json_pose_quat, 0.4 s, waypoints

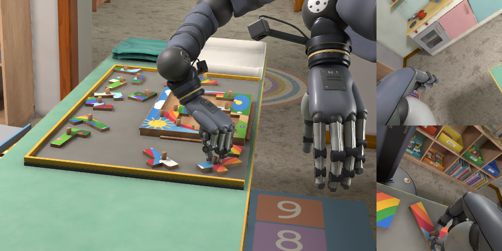R 390 -20 37, 0 0 -100, -77 63 0, 1, tips 15 35 125, 16 58 126, 7 44 71, -10 40 63, -22 39 57. L 359 430 231, 0 0 -100, -17 -99 0, 96, tips 15 12 123, 21 -106 124, 4 -106 125, -13 -107 122, -28 -104 102. Base. Camera 707 1185 595, -19 -91 -37, -98 19 5
{"right": {"position": [0.390, -0.020, 0.037], "rotation": [0.001, -0.429, 0.903, 0.001], "gripper": 0.001, "thumb": [0.015, 0.035, 0.125], "index": [0.016, 0.058, 0.126], "middle": [0.007, 0.044, 0.071], "ring": [-0.010, 0.040, 0.063], "little": [-0.022, 0.039, 0.057]}, "left": {"position": [0.359, 0.430, 0.231], "rotation": [0.001, 0.997, -0.084, -0.001], "gripper": 0.096, "thumb": [0.015, 0.012, 0.123], "index": [0.021, -0.106, 0.124], "middle": [0.004, -0.106, 0.125], "ring": [-0.013, -0.107, 0.122], "little": [-0.028, -0.104, 0.102]}, "base": [0.000, 0.000, 0.000]}

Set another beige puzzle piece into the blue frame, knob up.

{"right": {"position": [0.388, -0.036, 0.070], "rotation": [-0.002, -0.416, 0.910, -0.001], "gripper": 0.000, "thumb": [0.015, 0.040, 0.123], "index": [0.016, 0.054, 0.124], "middle": [0.007, 0.044, 0.070], "ring": [-0.010, 0.041, 0.062], "little": [-0.021, 0.040, 0.056]}}
